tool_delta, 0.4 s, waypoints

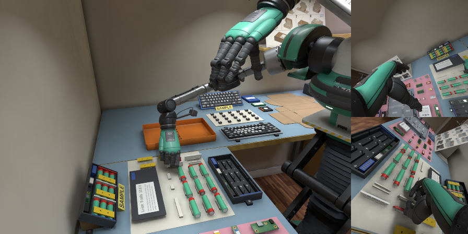R -17 514 702, -2 99 10, 13 11 -99, 4, tips 18 33 106, 18 61 108, 6 43 74, -10 41 66, -22 39 59. L 126 122 458, 0 100 0, 90 0 44, 96, tips 15 12 123, 21 -106 124, 4 -106 125, -13 -107 122, -28 -104 102. Base. Camera 531, -1 41 91, 100 3 0

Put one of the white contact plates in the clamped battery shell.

R500500503500500500499t500502500i500497500m500500500r500500500l500500500 L500500500 B500500500
